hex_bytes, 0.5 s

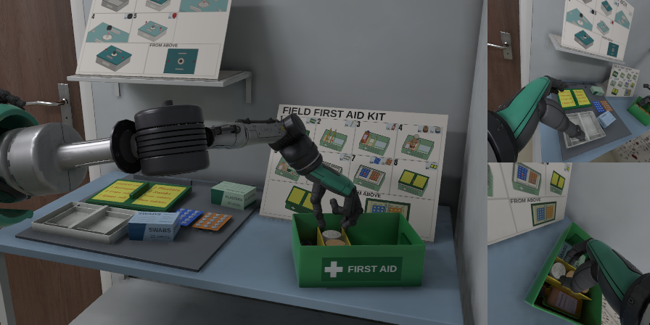R 181 422 945, 0 100 0, 100 0 0, 31, tips 15 24 124, 23 70 125, 6 70 125, -10 41 66, -21 39 59. L -569 218 1144, 80 55 -24, -33 7 -94, 96, tips 15 12 123, 21 -106 124, 4 -106 125, -13 -107 122, -28 -104 102. Base. Camera 507, 0 29 96, 100 1 0

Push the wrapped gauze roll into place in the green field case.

6E87FD7DA800800800977800800800800800800800800800800800800800800800800800800800800800000800800800800800800800800800800800800800800800800800800
